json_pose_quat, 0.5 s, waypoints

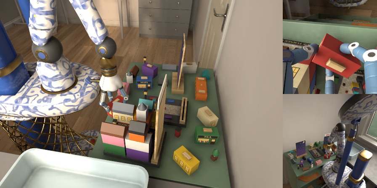R 322 -94 78, 3 -12 -99, 55 83 -8, 46, tips 0 -32 147, 27 15 147, -27 16 147. Base. Camera 490 -688 649, -7 76 -65, 100 7 -1
{"arm": {"position": [0.322, -0.094, 0.078], "rotation": [0.029, 0.284, 0.957, -0.051], "gripper": 0.046, "thumb": [0.000, -0.032, 0.147], "index": [0.027, 0.015, 0.147], "middle": [-0.027, 0.016, 0.147]}, "base": [0.000, 0.000, 0.000]}

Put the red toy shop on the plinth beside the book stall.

{"arm": {"position": [0.380, -0.036, 0.153], "rotation": [0.013, 0.564, 0.823, -0.058], "gripper": 0.032, "thumb": [0.000, -0.028, 0.146], "index": [0.018, 0.011, 0.144], "middle": [-0.019, 0.013, 0.145]}}
